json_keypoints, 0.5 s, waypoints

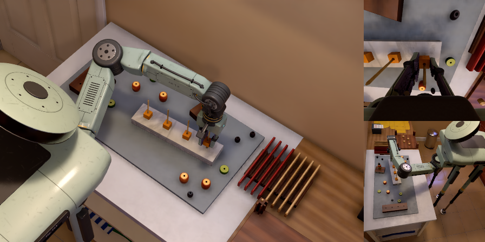R 623 -224 89, 0 0 -100, 11 -99 0, 23. Base. Camera -278 -679 1649, 48 30 -82, 60 -80 6
{"arm": {"points": [623.5, -224.0, 209.3, 620.6, -202.3, 89.3, 625.2, -245.1, 89.2]}, "base": [0.0, 0.0, 0.000]}

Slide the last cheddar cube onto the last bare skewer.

{"arm": {"points": [623.3, -224.2, 184.4, 620.1, -197.8, 64.4, 625.8, -250.7, 64.4]}, "base": [-0.2, 0.1, 0.000]}
